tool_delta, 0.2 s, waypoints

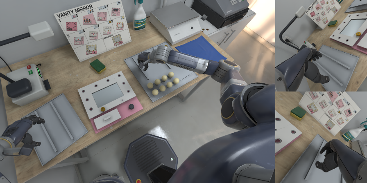R 54 665 504, -1 100 0, -58 0 82, 19, tips 15 23 124, 15 70 125, 7 44 74, -10 40 66, -21 39 59. L -394 568 79, 0 100 0, 17 0 -98, 74, tips 15 -2 125, 21 -91 126, 4 -91 125, -13 -92 122, -28 -94 108. Base. Camera 1611, 3 90 44, 100 -3 0

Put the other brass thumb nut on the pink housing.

R439518500500499514499t500500500i500499500m500500499r500500499l500500500 L500500500500500500501t500499500i500501500m500501500l500500500 B500500500
